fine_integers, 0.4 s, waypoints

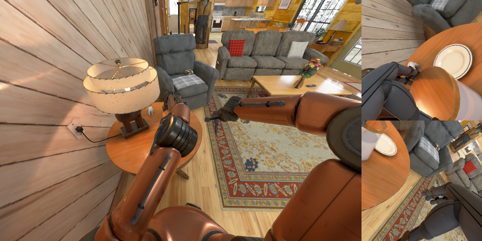R 516 -167 229, 0 0 -100, 100 0 0, 81, tips 13 -10 103, 18 89 104, 3 90 105, -11 90 102. L 672 90 167, 1 0 -100, -89 -46 -1, 81, tips 13 21 98, 17 -89 104, 3 -87 105, -10 -84 102. Camera 63 2 685, 73 2 -69, 2 -100 0
51636,-16720,22918,-22201,-22218,8,8060,1251,-1033,10330,1776,8897,10428,329,8961,10529,-1056,8988,10218,67193,9001,16670,-26773,16334,-107,8060,1321,2062,9771,1737,-8884,10430,315,-8743,10515,-1040,-8416,10191

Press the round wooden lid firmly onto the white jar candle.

51629,-16712,22928,-22204,-22221,4,8060,1251,-1032,10330,1776,8896,10428,329,8961,10529,-1056,8988,10219,67101,9002,15538,-26773,16337,-108,8060,1327,1364,10078,1674,-7910,10723,296,-8782,10514,-1043,-8397,10194
